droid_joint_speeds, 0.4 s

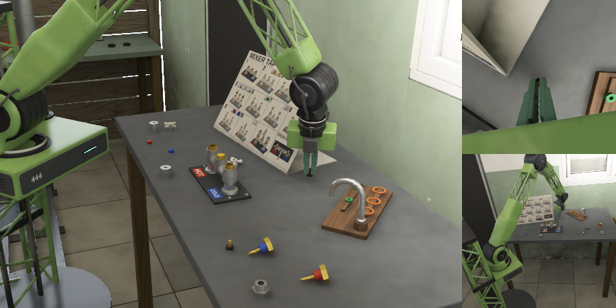R joints -13 42 105 20 35 -109, 811 220 18, -5 19 -98, 96 27 0, 5. Torso joints 563. Base. Camera 1212 -977 616, -42 81 -40, 89 46 0

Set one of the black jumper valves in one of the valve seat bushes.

[0.03, -0.24, 0.38, 0.15, -0.19, -0.19, 1.00, 0.000, 0.000, 0.000, 0.000]
